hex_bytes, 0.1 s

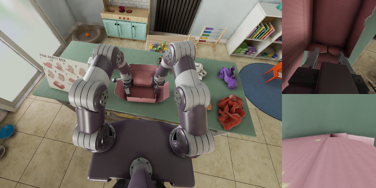R 120 763 481, -3 98 20, 100 4 -2, 0. L -101 763 455, -1 100 -1, -6 -1 -100, 64. Base. Head 3 62. Camera 842, 0 88 47, 100 0 0

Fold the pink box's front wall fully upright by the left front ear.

7A07F17497FE82881AFFF8008008008008008004EF800800800800800
